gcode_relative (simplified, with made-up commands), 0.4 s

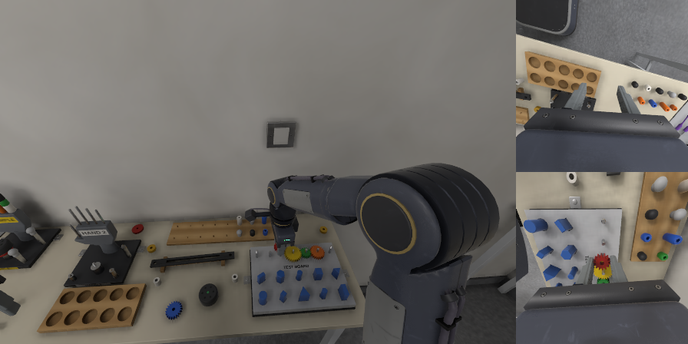R 431 -108 87, -1 0 -100, 100 6 -1, 30. L 286 534 152, 0 0 -100, -15 99 0, 57. Base. Camera 58 -7 658, 79 -8 -60, -9 -100 0

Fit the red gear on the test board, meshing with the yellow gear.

T1 G91 G1 X1.7 Y-6.3 Z-10.6 A0.2 B0.0 C-0.3 S1.0
